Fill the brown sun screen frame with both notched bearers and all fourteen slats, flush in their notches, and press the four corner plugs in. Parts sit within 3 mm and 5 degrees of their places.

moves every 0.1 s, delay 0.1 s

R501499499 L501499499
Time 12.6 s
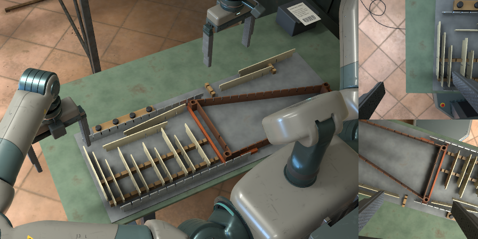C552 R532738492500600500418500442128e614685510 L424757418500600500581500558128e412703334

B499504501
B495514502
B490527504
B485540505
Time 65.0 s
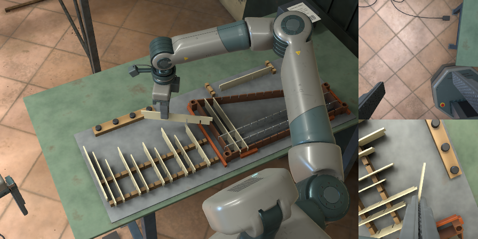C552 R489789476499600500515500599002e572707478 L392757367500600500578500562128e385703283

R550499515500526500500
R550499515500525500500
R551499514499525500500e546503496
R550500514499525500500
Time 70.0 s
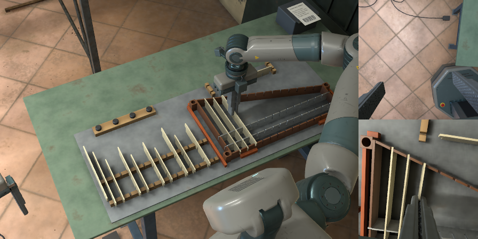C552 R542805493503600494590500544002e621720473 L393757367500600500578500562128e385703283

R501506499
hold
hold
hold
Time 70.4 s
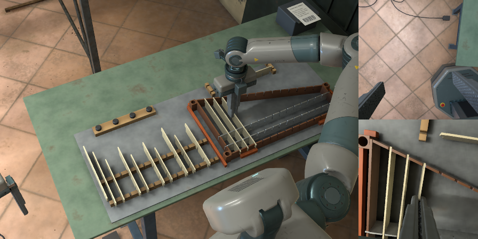C552 R542807493503600494590500544002e620720473 L393757367500600500578500562128e385703283

R501500499500500500514
hold
R500499499
hold
R500497499
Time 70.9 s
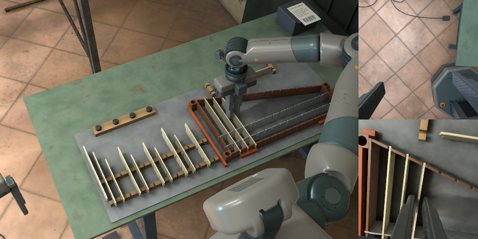C552 R543807493503600494590500544016e620720473 L393757367500600500578500562128e385703283

R500487500
R501477501500499500500
R502470505501493500500
R503471510501487500500
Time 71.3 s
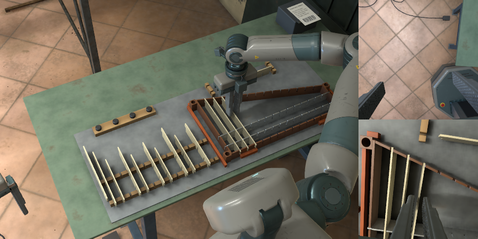C552 R542803493503600494589500545016e620719473 L393757367500600500578500562128e385703283

R504477515501481500500
R504483519501477501500
R505489521501475500500
R506493522501475501500
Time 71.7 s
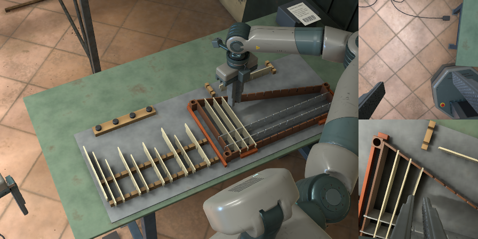C552 R543796498503600495579500562016e621717472 L393757367500600500578500562128e385703283

R506495522501475501500e495498502
R506496522501475501500
R505496522501474501500
R505497521501474501500
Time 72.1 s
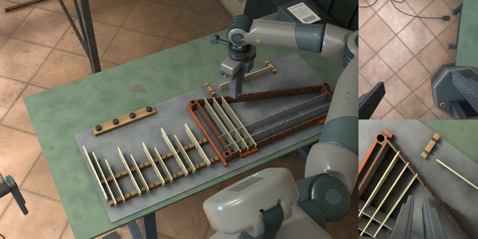C552 R545795505503600497559501581016e620717472 L393757367500600500578500562128e385703283

R504498519501474501500
R504499517501474501500
R504499516501475501500
R504500517501475501500
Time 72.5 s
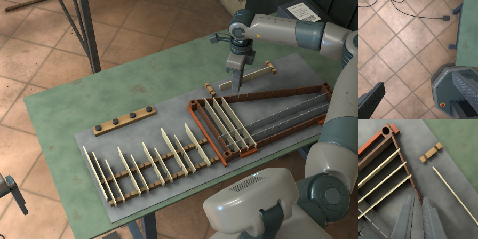C552 R546795511503600499533501594016e619718473 L393757367500600500578500562128e385703283

R504499518501475501500
R504500520501474501500
R505500521500474501500e492499503
R505501521500474501500
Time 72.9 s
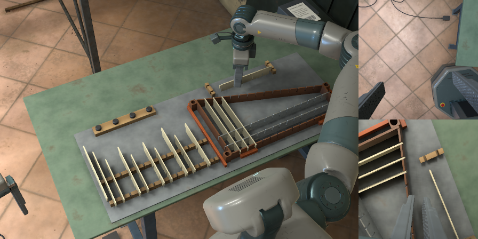C552 R547795518502600500506500600016e619719473 L393757367500600500578500562128e385703283

R505502521500475501500
R505503521500475501500
R505505520500476501500
R504507519501477501500
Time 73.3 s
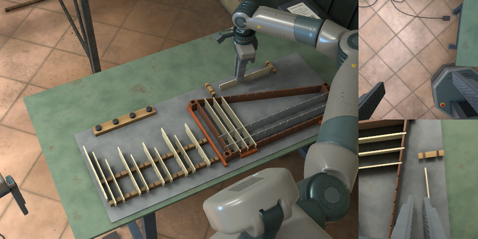C552 R548796524501600499482501598016e617719474 L393757367500600500578500562128e385703283

R503511515501481501500
R503514512501485500500
R502511507500490500500
hold
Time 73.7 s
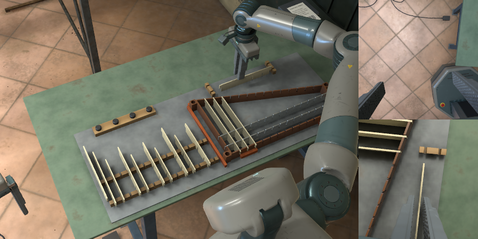C552 R550800530500600500459500591016e615721475 L393757367500600500578500562128e385703283

hold
hold
hold
R500503499
R500508499
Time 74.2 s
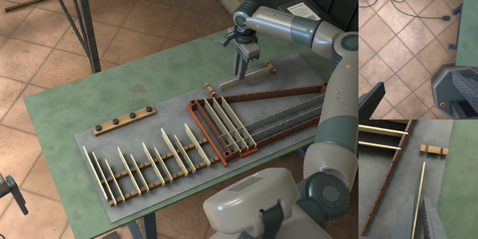C552 R550801530500600500456500590016e614722476 L393757367500600500578500562128e385703283

R500514499
R500517499
R501515499
R501511499
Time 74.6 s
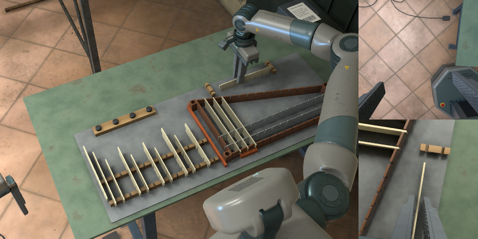C552 R549804530500600500456500590016e614724476 L393757367500600500578500562128e385703283

hold
hold
hold
R500499499501500500484
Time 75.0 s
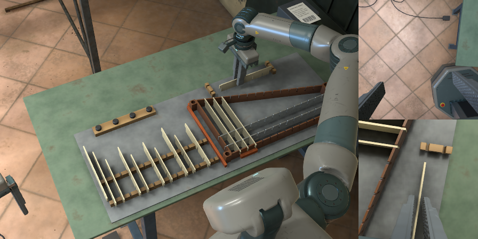C552 R550808530500600500456500590016e614725476 L393757367500600500578500562128e385703283

hold
hold
R500499499500500500500
R500498499
R500492499
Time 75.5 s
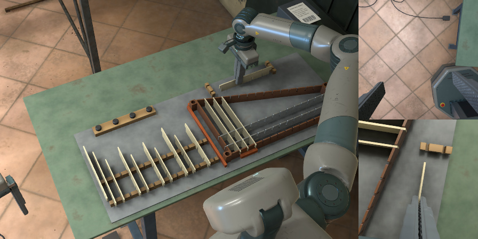C552 R550808530500600500456500590002e614725476 L393757367500600500578500562128e385703283

R501484499
R501470499
R500460498500501500500e500484497
R500458493500506500500e502482496
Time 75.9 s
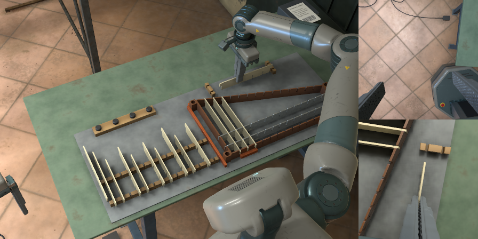C552 R550805530500600500456500590002e614724476 L393757367500600500578500562128e385703283

R500464488500513500500
R500474483500519500500
R500483480500522500500
R500489479499524500500
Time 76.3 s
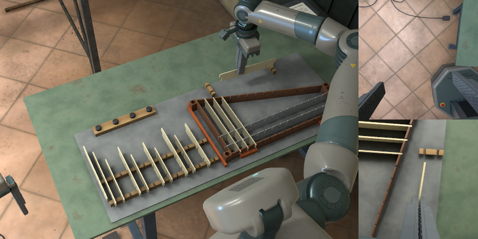C552 R549792528500600500466500594002e616719474 L393757367500600500578500562128e385703283

R501493478499525500500
R500495478500525500500
R500496477500525500500
R500497477500525500500
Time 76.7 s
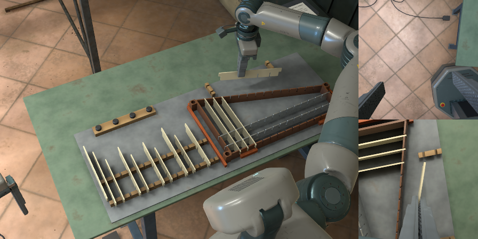C552 R550790521500600500492500600002e620718473 L393757367500600500578500562128e385703283

R501498478500525500500e507497496
R500498480500525500500
R500498482500525500500
R500499483499525500500
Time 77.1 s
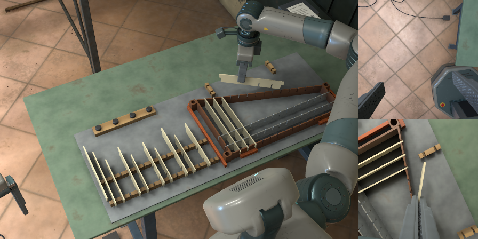C552 R550789515500600501519499598002e623717471 L393757367500600500578500562128e385703283

R500499483499524500500
R500499482499524500500
R500499480500524500500
R500500478500525500500
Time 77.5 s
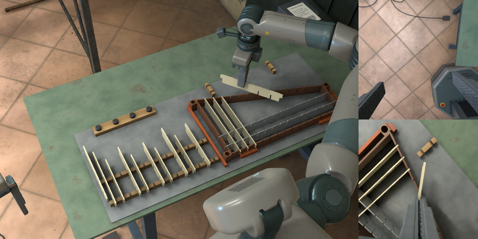C552 R549789510500600500545500589002e625717470 L393757367500600500578500562128e385703283

R500501478500525500500e508499496
R500502478500525500500e506499497
R501503478500525500500e506500497
R500505478500524500500e506500497
